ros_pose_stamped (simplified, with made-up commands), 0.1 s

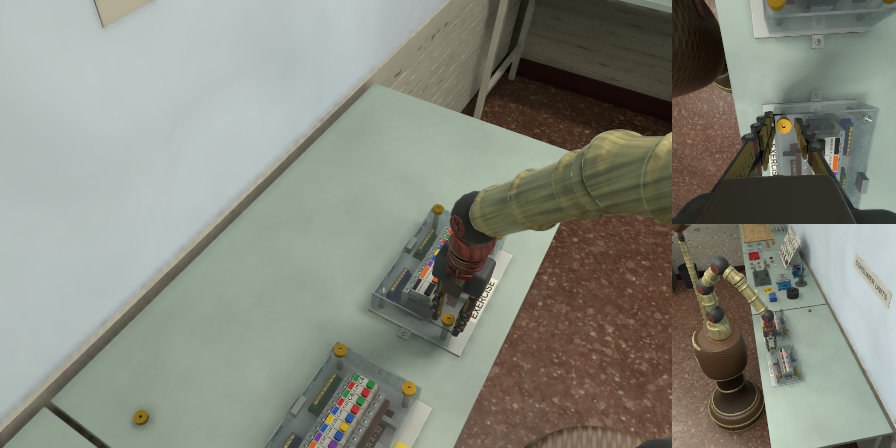R 334 -290 86, 1 -1 -100, 97 -23 1, 33. Base. Camera 349 320 975, 22 -63 -74, -94 -33 0
pose: {position: {x: 0.3341, y: -0.2898, z: 0.0855}, orientation: {x: 0.783, y: 0.622, z: 0.001, w: 0.004}}
gripper: {position: 0.0334}
base: {forward: 0.0000, left: 0.0000, turn_left: 0.000}

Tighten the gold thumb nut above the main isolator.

pose: {position: {x: 0.3342, y: -0.2897, z: 0.0848}, orientation: {x: 0.623, y: 0.782, z: 0.001, w: 0.003}}
gripper: {position: 0.0144}
base: {forward: 0.0000, left: 0.0002, turn_left: 0.000}
